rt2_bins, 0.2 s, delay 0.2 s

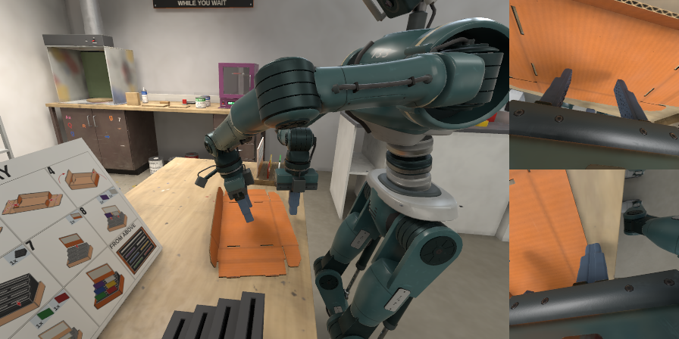R 288 53 32, 0 -1 -100, -99 -12 0, 0. L 415 85 42, -35 -4 -94, 12 -99 0, 64. Base. Camera 372 702 399, 4 -93 -36, -100 -5 2

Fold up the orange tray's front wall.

0 128 128 128 128 128 128 255 128 128 128 129 127 128 106 128 128 128
